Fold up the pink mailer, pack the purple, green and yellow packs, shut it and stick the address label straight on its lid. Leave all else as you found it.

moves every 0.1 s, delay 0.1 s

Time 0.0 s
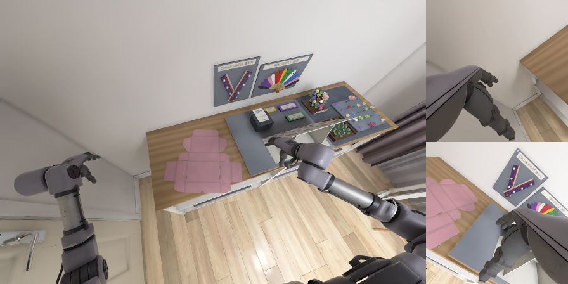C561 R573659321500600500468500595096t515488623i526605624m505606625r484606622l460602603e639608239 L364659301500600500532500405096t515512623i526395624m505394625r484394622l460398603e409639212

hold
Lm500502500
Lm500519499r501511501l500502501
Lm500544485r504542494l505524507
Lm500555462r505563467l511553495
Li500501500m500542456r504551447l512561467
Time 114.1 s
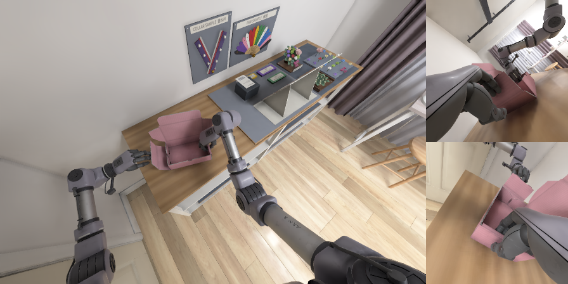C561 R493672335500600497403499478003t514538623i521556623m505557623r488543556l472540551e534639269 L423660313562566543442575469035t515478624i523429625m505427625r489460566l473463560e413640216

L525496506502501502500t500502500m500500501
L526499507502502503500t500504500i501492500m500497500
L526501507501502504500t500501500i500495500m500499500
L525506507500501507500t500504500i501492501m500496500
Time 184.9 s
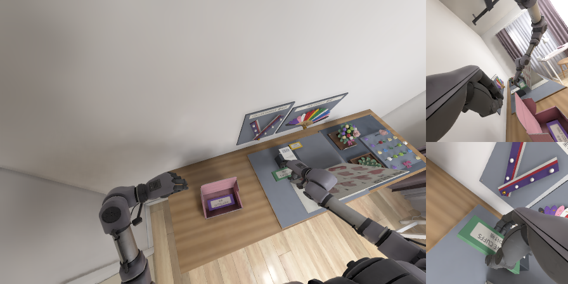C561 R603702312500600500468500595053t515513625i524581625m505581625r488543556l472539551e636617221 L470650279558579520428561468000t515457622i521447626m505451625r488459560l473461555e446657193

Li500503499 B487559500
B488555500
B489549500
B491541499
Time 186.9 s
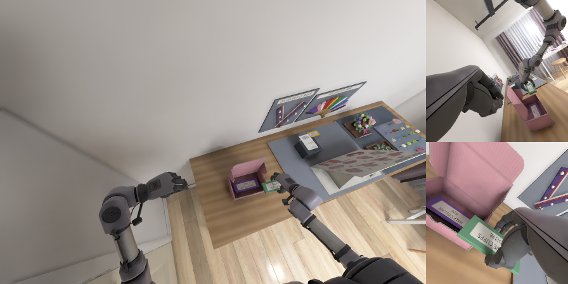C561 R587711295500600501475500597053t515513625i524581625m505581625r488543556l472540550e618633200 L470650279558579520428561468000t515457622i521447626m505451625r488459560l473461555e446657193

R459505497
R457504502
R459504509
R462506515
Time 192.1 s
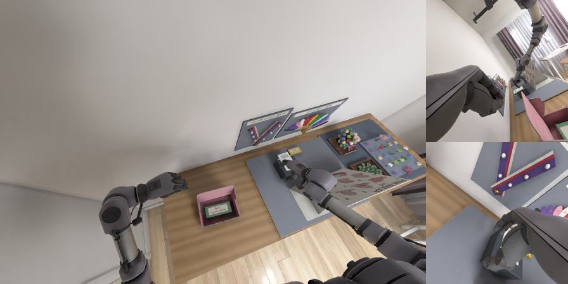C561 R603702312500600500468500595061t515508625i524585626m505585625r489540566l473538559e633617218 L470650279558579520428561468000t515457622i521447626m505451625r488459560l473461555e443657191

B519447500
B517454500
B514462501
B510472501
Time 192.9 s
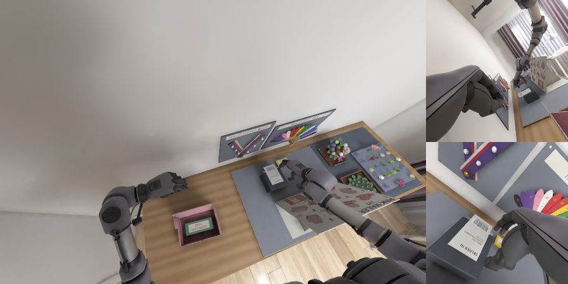C561 R603702312500600500468500595061t515508625i524585626m505585625r489540566l473538559e635617220 L470650279558579520428561468000t515457622i521447626m505451625r488459560l473461555e446657193

hold
hold
R506506514
R512511528
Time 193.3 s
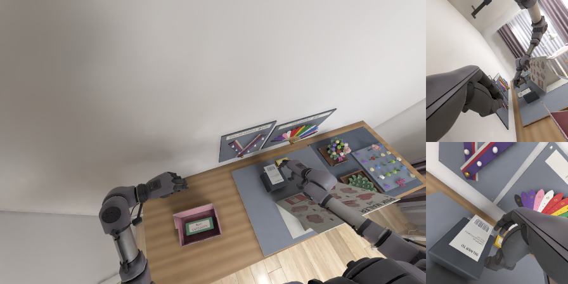C561 R604702313500600500468500595061t515508625i524585626m505585625r489540566l473538559e635617220 L470650279558579520428561468000t515457622i521448626m505451625r488459560l473461555e446657193

R512513535
R513513533
R513514533
R513513532500501499500
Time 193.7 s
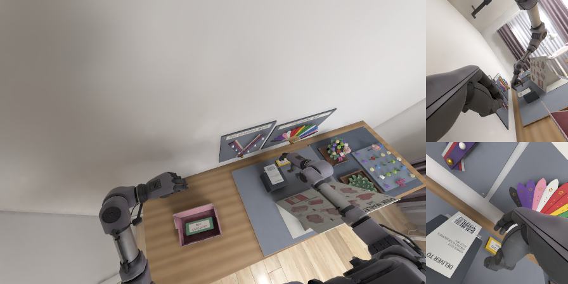C561 R609707326499600500468500595061t515508625i524585626m505585625r489540566l473538559e627627228 L470650279558579520428561468000t515457622i521448626m505451625r488459560l473461555e446657193

R515515531
R517518527
R519523519
R519526512
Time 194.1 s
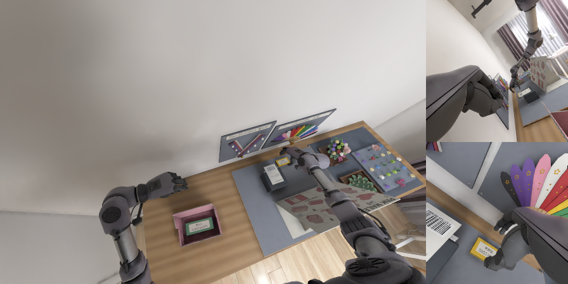C561 R616715340499600500468500595061t515508625i524585626m505585625r489540566l473538559e617635241 L470650279558579520428561468000t515457622i521448626m505451625r488459560l473461555e446657193

R513517506
hold
hold
R500500499
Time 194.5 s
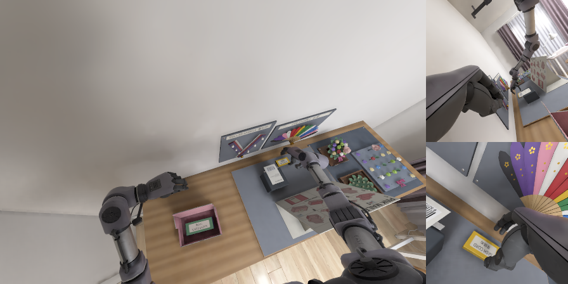C561 R620721342500600500469500595061t515508625i524585626m505585625r489540566l473538559e612637249 L470650279558579520428561468000t515457622i521448626m505451625r488459560l473461555e446657193

R499502499
R496512497
R493523496t500501500i500499500m500498500
R494525497m500499500
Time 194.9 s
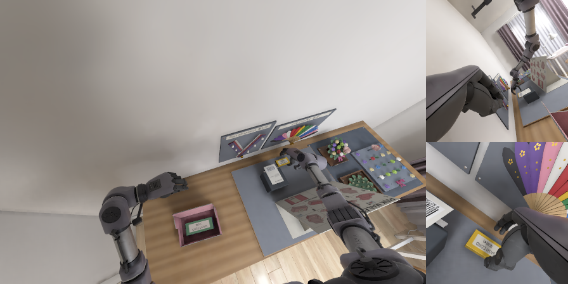C561 R619725341500600500469500595061t515508625i524585626m505585625r489540566l473538559e611637249 L470650279558579520428561468000t515457622i521448626m505451625r488459560l473461555e446657193

R498519499t500506500i500497500m500497500r500500499l500500499
R501510500t500502500i500498500m500499500r500500501l500500501
Rt500503500m500498500r500500501l500500501
Rt500499500m500501500r500500501l500500501
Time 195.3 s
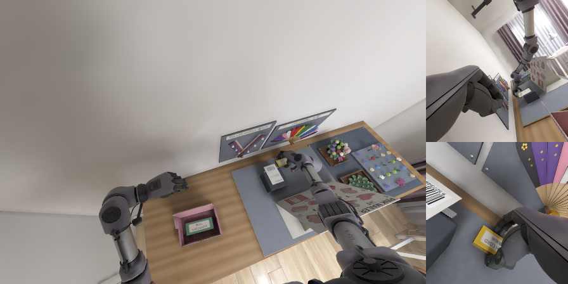C561 R618731341500600500469500595056t515511625i524583626m505583625r489540566l473538559e605639254 L470650279558579520428561468000t515457622i521448626m505451625r488459560l473461555e446657193

Rt500501500i500499500m500498500
Rt500504500i500495500m500495500
hold
Ri500495500m500495500
Rt500504500i500495500m500495500
Rm500495500
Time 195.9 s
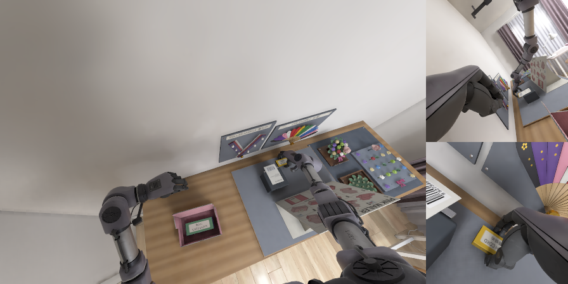C561 R618731341500600500469500595053t515511625i523580626m505578625r489540566l473538560e605639254 L470650279558579520428561468000t515457622i521448626m505451625r488459560l473461555e446657193

Ri500495500m500495500
Rt500505500i499494500m500495500
Rm500495500
Rt500505500i499494500m500495500
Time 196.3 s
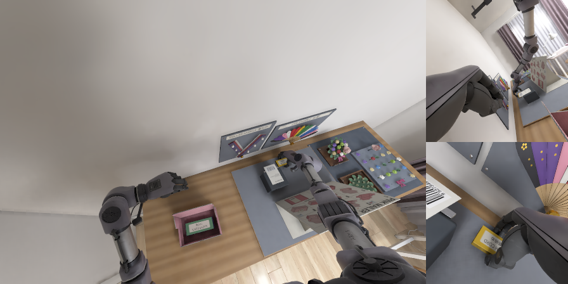C561 R618731341500600500469500595048t515512625i523578626m505573625r489540566l473538560e605639254 L470650279558579520428561468000t515457622i521448626m505451625r488459560l473461555e446657193

Rt500501500i499493500m500501500
Ri499492499
R500502498i499491499m500501499
Ri499491499
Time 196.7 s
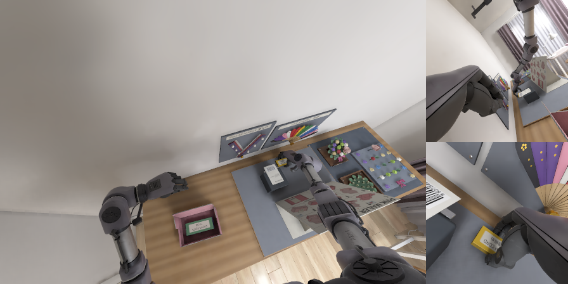C561 R618731341500600501469499595045t515513625i523575626m505571626r489540566l473538560e605639254 L470650279558579520428561468000t515457622i521448626m505451625r488459560l473461555e446657193

Rt500504500i500498500m500498500
Rt500509499i500497499m500497500r500500498l500500499
Rt500514498i500495498m500495499r500500497l500500497
Ri499493498
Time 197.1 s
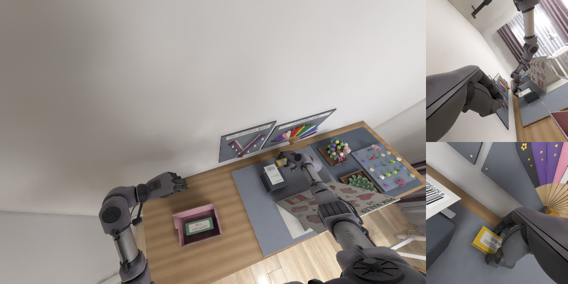C561 R618731341500600500469500595042t515514625i523571626m505571625r489540565l473538559e605639254 L470650279558579520428561468000t515457622i521448626m505451625r488459560l473461555e446657193

R500500499t501514498i499492498m500494498r500500497
R500494499r500500497l500500498
R500484499l500500498
R501470498r500500497l500500498
